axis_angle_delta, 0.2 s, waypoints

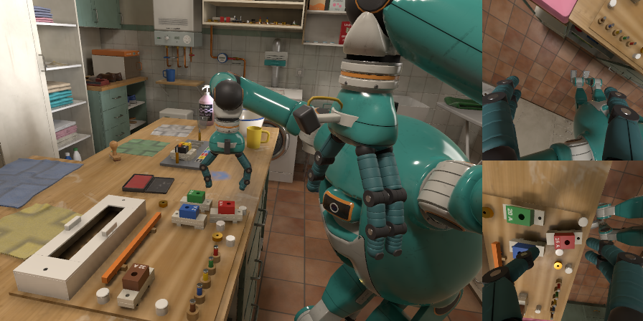R 396 -155 118, -1 -1 -100, -97 25 0, 71, tips 0 -45 145, 12 44 146, -12 43 146. L 370 296 292, 0 0 -100, 0 -100 0, 126, tips 0 75 145, 12 -74 147, -12 -74 147. Base. Camera 604 585 485, -30 -88 -36, -95 30 5

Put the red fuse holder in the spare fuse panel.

right position: -0.1 0.3 -2.0; rotation: 0.97 -0.01 0.26 0.3; gripper: 7.2; thumb: 0.0 0.0 0.0; index: 0.0 0.0 0.0; middle: 0.0 0.0 0.0
left position: 0.0 0.0 0.0
base: 0.0 0.0 0.0
